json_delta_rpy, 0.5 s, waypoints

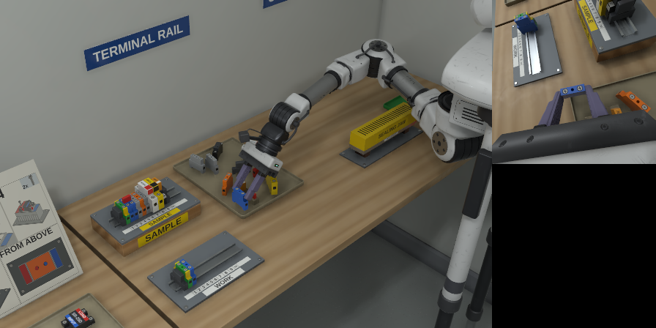R 654 347 941, 13 61 -78, 98 -21 0, 41. Base. Camera -218 1382 1975, 52 -63 -57, -77 -64 0

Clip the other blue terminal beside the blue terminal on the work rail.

{"arm": {"position": {"x": -53.1, "y": 201.4, "z": 2.0}, "rotation": {"roll": 0.2, "pitch": -0.2, "yaw": 3.7}, "grip": 0.28}, "base": {"forward": 0.0, "left": 0.1, "turn_left": 0.0}}
